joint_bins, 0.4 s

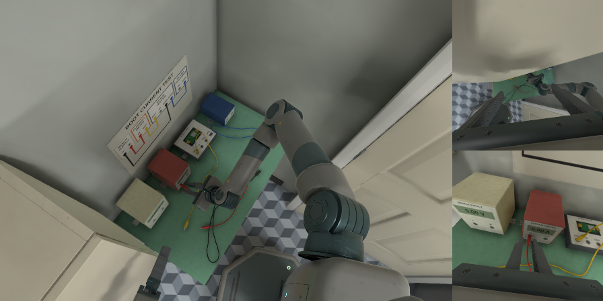R joints 29 59 -84 115 -11 -68 -75, 499 -376 72, 67 -19 -71, -27 -96 0, 22. L joints 118 30 -118 132 -93 25 -88, 452 -46 480, 7 -65 -76, -22 -75 62, 128. Torso joints 910. Base. Camera 301 -71 1311, 6 -38 -92, -98 -22 3

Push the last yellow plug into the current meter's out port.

133 149 118 132 114 183 102 44 128 128 128 128 128 128 128 255 128 128 128 128
